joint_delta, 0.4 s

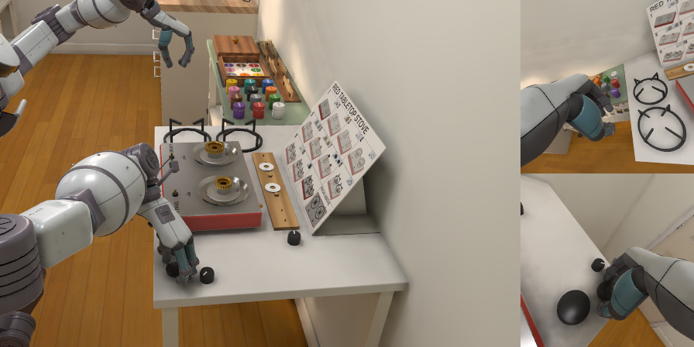R joints 153 60 -118 134 -113 103 -49, 604 -307 21, 2 -1 -100, 49 -87 2, 55, tips 21 21 153, 34 96 155, 9 96 155. L joints 143 77 -75 120 75 -97 58, 643 415 243, 1 0 -100, -94 -33 -1, 24, tips 21 -36 153, 33 -80 154, 9 -80 155. Torso joints 268. Base. Camera 576 -1195 843, 19 82 -53, 98 -18 8

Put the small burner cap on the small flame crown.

R500498500501498504502488t500505500i500492500m500492500 Lt500500500i500500500m500500500 B500500500
